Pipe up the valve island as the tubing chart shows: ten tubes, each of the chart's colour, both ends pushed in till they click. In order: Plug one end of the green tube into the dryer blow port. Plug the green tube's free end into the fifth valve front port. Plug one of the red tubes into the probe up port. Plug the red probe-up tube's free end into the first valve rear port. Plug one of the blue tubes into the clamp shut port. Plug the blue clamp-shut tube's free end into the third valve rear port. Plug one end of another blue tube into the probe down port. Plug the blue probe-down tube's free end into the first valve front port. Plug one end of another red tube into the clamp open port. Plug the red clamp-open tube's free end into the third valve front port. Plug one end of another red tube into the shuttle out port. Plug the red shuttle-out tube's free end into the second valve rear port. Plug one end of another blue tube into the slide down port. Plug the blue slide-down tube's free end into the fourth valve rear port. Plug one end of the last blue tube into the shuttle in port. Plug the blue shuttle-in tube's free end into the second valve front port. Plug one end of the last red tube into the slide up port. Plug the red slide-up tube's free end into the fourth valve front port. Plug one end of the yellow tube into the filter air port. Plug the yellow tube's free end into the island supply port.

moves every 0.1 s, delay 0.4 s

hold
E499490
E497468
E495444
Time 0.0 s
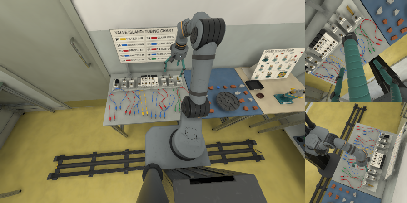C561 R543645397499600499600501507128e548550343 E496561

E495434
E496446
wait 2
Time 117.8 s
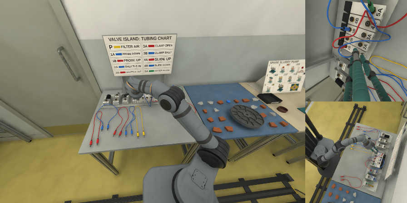C544 R471640406494581558590529469027e521573328 E495544

R512465471499500500500
R522468472496499499500
R534476475491497499500
R544485478487495498500
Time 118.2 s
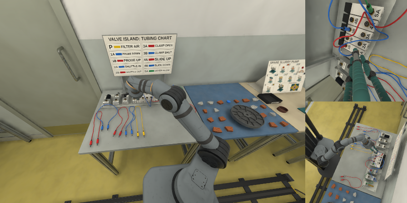C544 R472633401494581558591529469027e524568323 E495544

R549493482484494497500
R550499485483494497500
R549501487483494496500
R549501488483494495500
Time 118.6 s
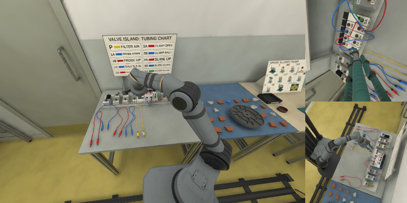C544 R485622390492587549592525470027e536558317 E495544

R547501488482494495500
R545502489482494495500
R544502489483494494500
R543502489483494494500
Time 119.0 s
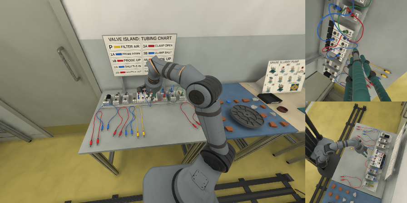C544 R504621384493595529595515474027e547554318 E495544

R543504489483494493500
R543506490483494493500
R543508489484494493500
R543511489484494492500e504512522
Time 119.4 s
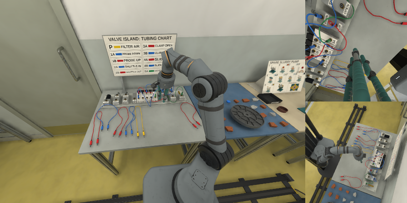C544 R523621379498600504598503482027e551554325 E495544

R544514489484493491500
R545518489484494491500
R545520488484494492500
R544521489486494492500
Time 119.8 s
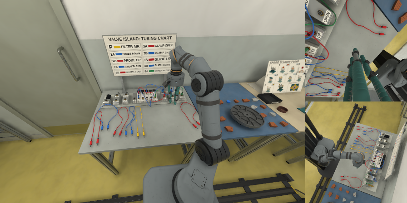C544 R544625374509597479599489493027e553557334 E495544

R542520490488495492500
R536517491491496494500
R527513493494497496500
R517508495497498497500
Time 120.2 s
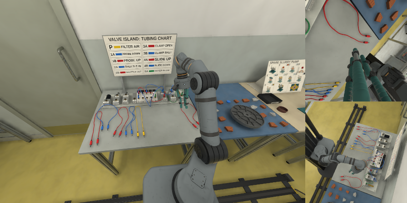C544 R563633370523589460597478506027e556563342 E495544

hold
hold
R500500500
hold
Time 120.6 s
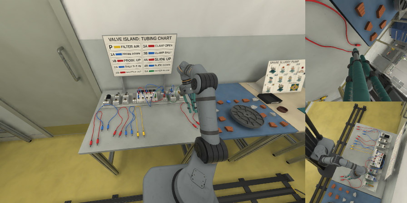C544 R574638367530583452595473513027e559566345 E495544

hold
hold
R504506493495500497500
R509512486489500493500
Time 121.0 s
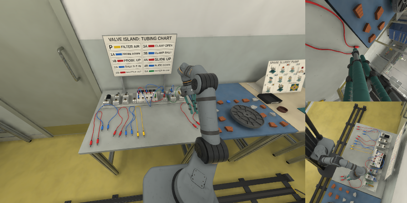C544 R575639367531582452595472513027e559566345 E495544

R511515483486500491500
R510516484486500491500
R509518484486500491500
R508521487488499492500
R505519492493499495500e498521510
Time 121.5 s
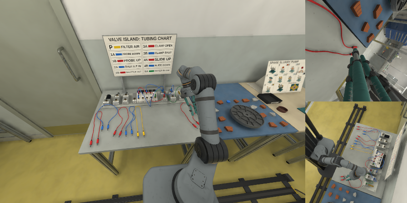C544 R578643362538572442592466517027e557570350 E495544

R503514496
R501508498
hold
hold
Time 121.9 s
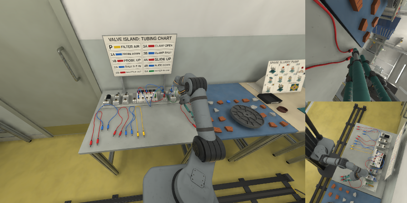C544 R582651356545557431588459524027e555580357 E495544

hold
hold
R500501500500500500472
hold
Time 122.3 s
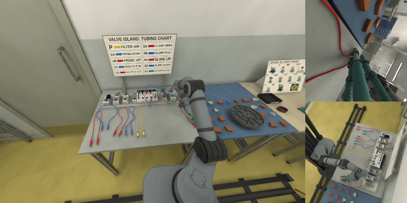C544 R582653356545557431588459524027e555581357 E495544

R501501500
hold
hold
hold
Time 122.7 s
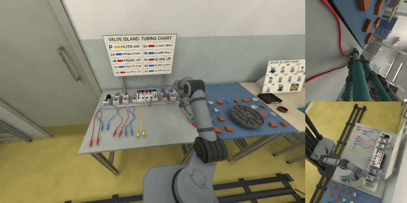C544 R582653356545557431588459524023e555581357 E495544

hold
hold
hold
R500484500502501501500
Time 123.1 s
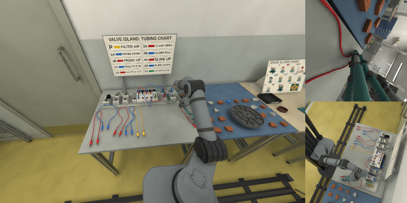C544 R582653356545557431588459524015e556581357 E495544

R500467500504502502500
R500456501508503505500
R498453504511504507500
R495455511513505508500
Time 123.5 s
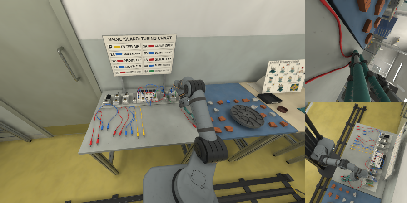C544 R582651356545558432588459524014e556579356 E495544

R492462516514506508500
R488471521515506508500
R486479524515505508500
R485486526515505508500
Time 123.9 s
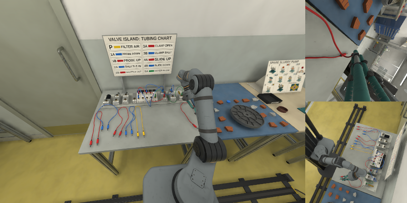C544 R581634358536571439593465514014e559564346 E495544

R486490526516505507500
R486492525517506507500e510498491
R486492524517506507500
R487493524517505507500
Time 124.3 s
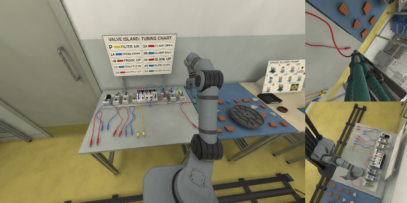C544 R576622368520588457597477498014e561560342 E495544

R486493525518505507500
R485494524518505507500
R485494524518505506500
R485494524518506506500
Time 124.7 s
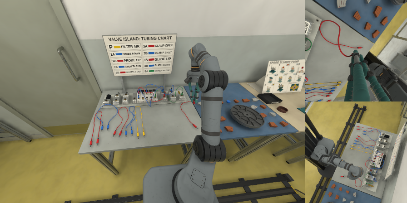C544 R569618379508597478598488485014e564558337 E495544

R484494524519506506500
R484494525519505505500
R482494526519505505500
R481497527519505505500
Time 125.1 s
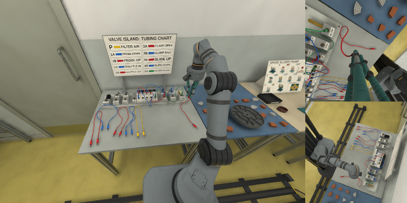C544 R564616387500600500597500478014e567556330 E495544

R481501528519505504500
R480510529519505504500
R479520528518505504500
R482530523515504503500
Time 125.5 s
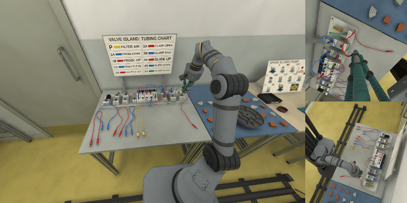C544 R556614400494595530594515471014e568553321 E495544

R486537517512503502500e497512496
R490534511
R494525506
R497514503
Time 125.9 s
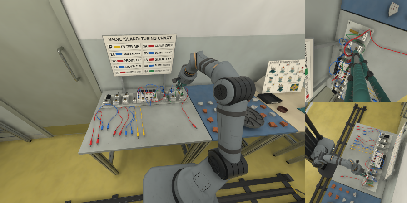C544 R548622411494585552591526469014e567554316 E495544

hold
hold
hold
hold
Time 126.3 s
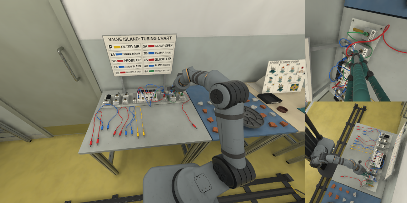C544 R545633414494582557591529469014e566559318 E495544

hold
hold
hold
R500501500
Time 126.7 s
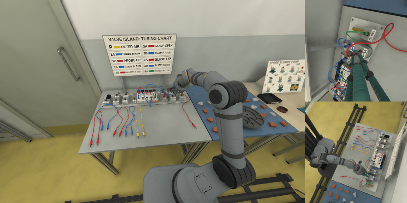C544 R545633414494582557591529469014e566559318 E495544

R500502500
R500504500501500499500
R499504499
R499504499
R500503500500500499500
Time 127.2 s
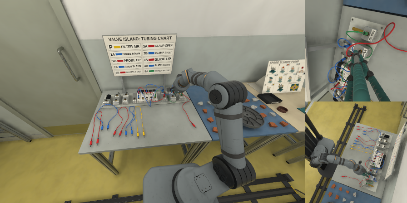C544 R545634414494582557591529469014e566559318 E495544

R500504500
R499505500
R500505500
R500505499
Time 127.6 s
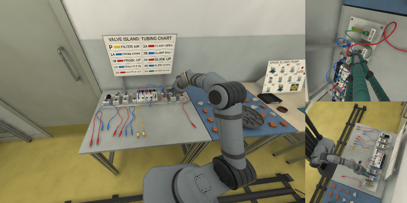C544 R545635414495582558591528469014e565559318 E495544

R500505499
R500504500
R500506500
R500508501
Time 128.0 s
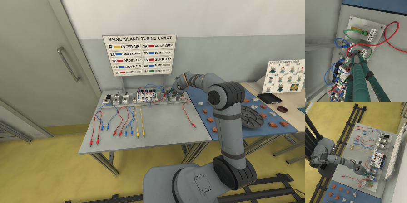C544 R545637414495582558591527469014e565560318 E495544

R500510501
R500501501499500500500
hold
hold
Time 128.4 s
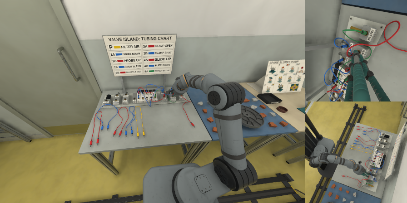C544 R545638414495581559591528470014e565560318 E495544

hold
hold
hold
hold
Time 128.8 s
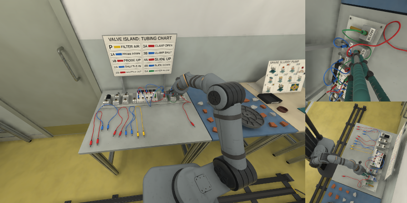C544 R545638414495581558591527469014e565560318 E495544

R500501501500500500500
R500503501
R500505501
R500506501
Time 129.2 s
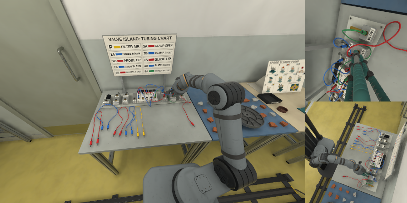C544 R545638414495581558591527469014e565560318 E495544

R500507501
R500509501
R500509501
R500500500
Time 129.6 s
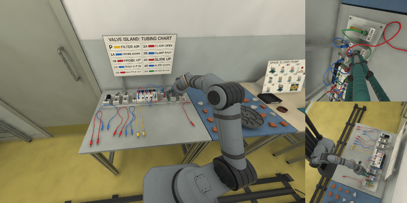C544 R545638414495581558591528469014e565560319 E495544

hold
hold
hold
hold
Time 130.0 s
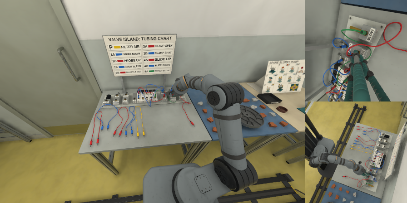C544 R545639414495581558591527469014e565560318 E495544

hold
R500504499
R500507499
R500511498
R500514498
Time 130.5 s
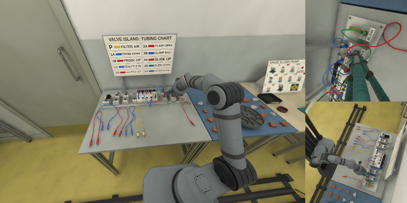C544 R545639414495581558591527469014e565560318 E495544

R500516498
R500518498
R500515498
hold
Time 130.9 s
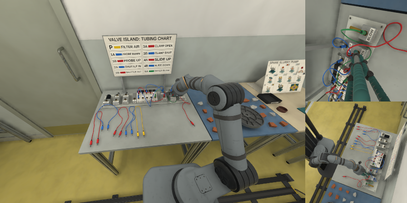C544 R545640414495580560591528470014e565561318 E495544

hold
R500510499
R500505500
R500502501
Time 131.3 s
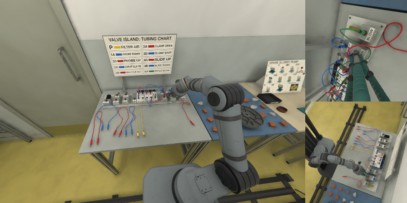C544 R545641415495579561591529470014e565561318 E495544

R499499501
hold
hold
R500499501
hold
